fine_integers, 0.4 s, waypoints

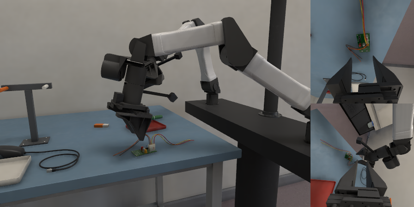R 440 -1 210, 25 87 -42, 57 22 79, 25. L 542 127 63, 25 -1 -97, -22 97 -7, 60. Camera 642 749 276, -24 -95 -19, -97 25 -3
44017,-85,20964,-9736,-23614,-16153,2498,54160,12668,6304,-3310,28764,-557,6000

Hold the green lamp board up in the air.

44497,89,21467,-9813,-23449,-16469,2503,53741,12904,5381,-3431,28975,-311,6000
